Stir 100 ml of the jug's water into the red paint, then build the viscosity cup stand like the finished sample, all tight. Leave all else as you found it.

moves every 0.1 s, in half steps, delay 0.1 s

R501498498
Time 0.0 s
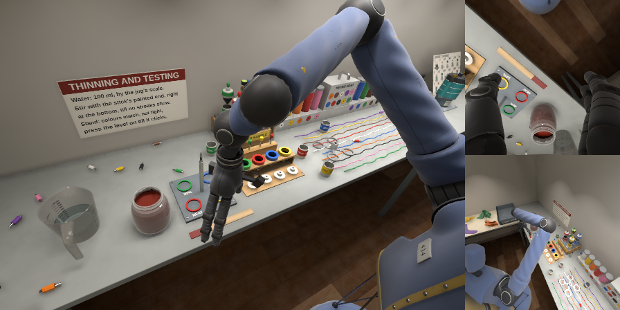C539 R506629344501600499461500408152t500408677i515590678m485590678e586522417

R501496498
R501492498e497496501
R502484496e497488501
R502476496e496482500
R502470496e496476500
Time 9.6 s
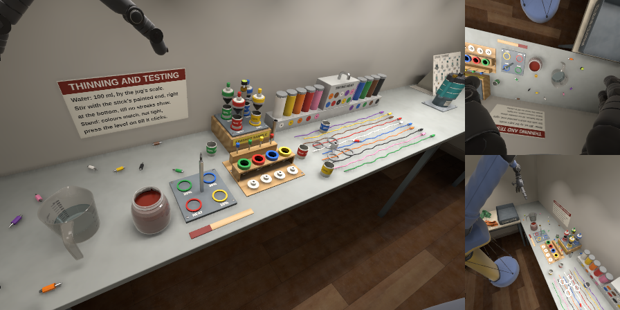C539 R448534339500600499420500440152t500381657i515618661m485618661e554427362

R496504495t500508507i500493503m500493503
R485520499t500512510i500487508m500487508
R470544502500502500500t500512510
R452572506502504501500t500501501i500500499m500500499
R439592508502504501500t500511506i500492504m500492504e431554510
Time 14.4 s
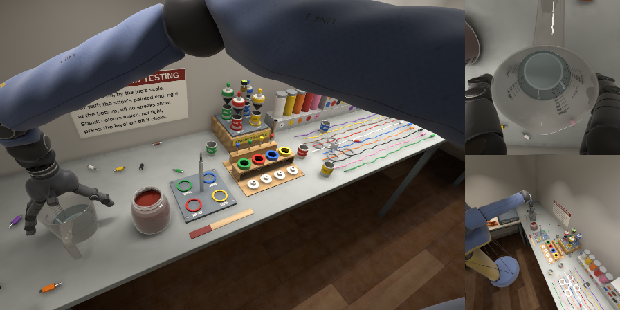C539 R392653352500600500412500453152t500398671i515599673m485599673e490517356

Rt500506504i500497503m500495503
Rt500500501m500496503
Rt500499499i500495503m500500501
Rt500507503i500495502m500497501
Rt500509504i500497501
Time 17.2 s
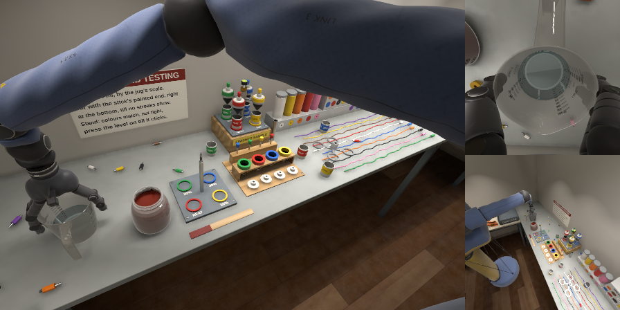C539 R392653352500600500412500453138t500418679i515579677m485578677e490517356

hold
hold
Rt500503498i500489501m500489501
Rt500504499i500478502m500478502
hold
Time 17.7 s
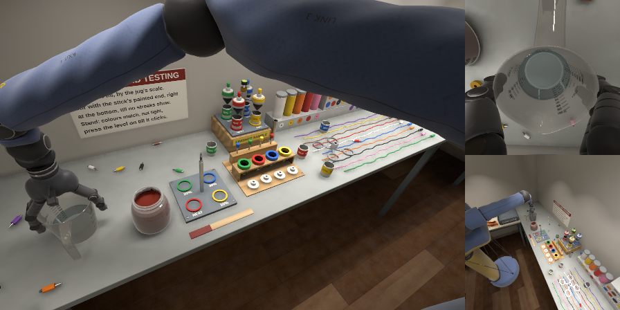C539 R391653352500600500412500453134t500418677i515574677m485575676e490517356

Rt500507501i500487501m500485502
Ri500492501
Rt500508501m501488501
Ri499493501m501487501
hold
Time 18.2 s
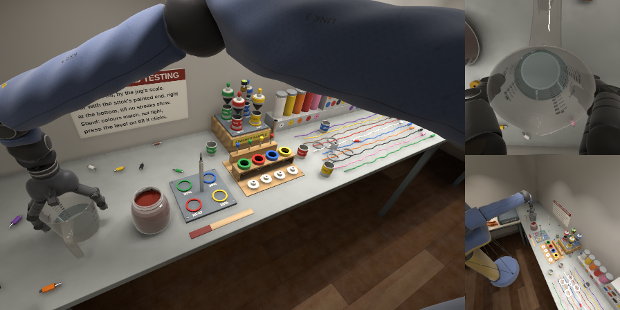C539 R392653352500600500412500453126t500417675i515565677m485566677e490517356

hold
hold
hold
hold
R502492496
hold
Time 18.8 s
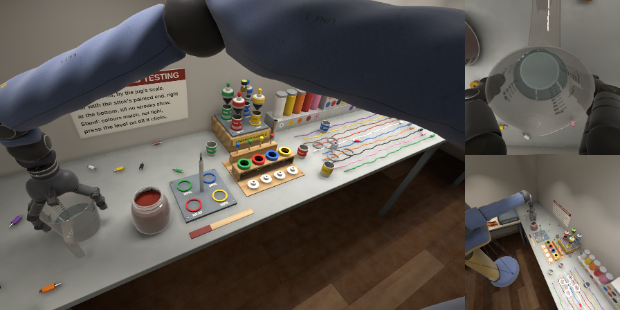C539 R392653352500600500412500453125t500417675i515565678m485565677e490517356

hold
hold
R501494498t500524504i500476500m500478501
Rt500525504m500477501
hold
Rt500518503i500478500m500478500
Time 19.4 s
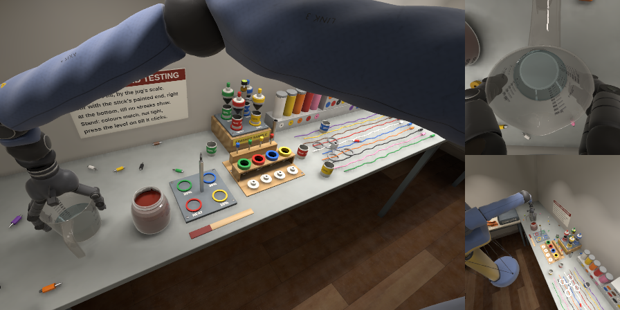C539 R392653352500600500412500453116t500424675i515562678m485563677e490517356

hold
Ri499478500m501478500
Ri499478500m501478501
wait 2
R501482498
R501468498
R504444497
